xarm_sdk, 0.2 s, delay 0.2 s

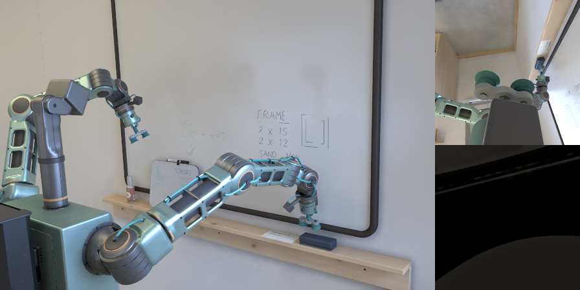R 764 -362 1038, 28 6 -96, 2 -100 -5, 40. L 493 155 1340, 19 -37 -91, 93 -24 29, 40. Camera -583 -1062 1592, 77 62 -17, 62 -78 -4
right.set_servo_cartesian([763.6, -361.9, 1038.4, -176.9, -16.4, 0.2])
right.set_gripper_position(850)
left.set_servo_cartesian([492.8, 155.1, 1340.1, 162.3, 17.2, 70.4])
left.set_gripper_position(850)

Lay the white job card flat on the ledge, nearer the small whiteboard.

right.set_servo_cartesian([741.9, -262.3, 1044.8, -179.4, -26.6, 0.7])
left.set_servo_cartesian([492.9, 155.7, 1340.0, 162.3, 17.3, 70.4])
